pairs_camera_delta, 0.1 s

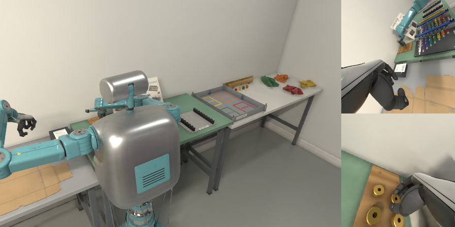R -494 56 1745, -5 86 50, -9 -50 86, 22, tips 16 29 124, 24 66 125, 6 65 125. L -726 100 1233, -6 87 50, -18 48 -86, 16, tips 17 -25 106, 17 -69 108, 6 -43 74. Base. Camera 970, 5 -86 -50

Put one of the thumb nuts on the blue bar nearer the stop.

R: position x=+1 y=-9 z=-6 grip=-15 thumb thumb_x=+1 thumb_y=+7 thumb_z=-2 index index_x=-1 index_y=-5 index_z=-1 middle middle_x=+0 middle_y=-5 middle_z=-1 | L: grip=-1 thumb thumb_x=+0 thumb_y=+0 thumb_z=+0 index index_x=+0 index_y=+0 index_z=+0 middle middle_x=+0 middle_y=+0 middle_z=+0 | base forward=+0 left=+0 turn_left=+0.0
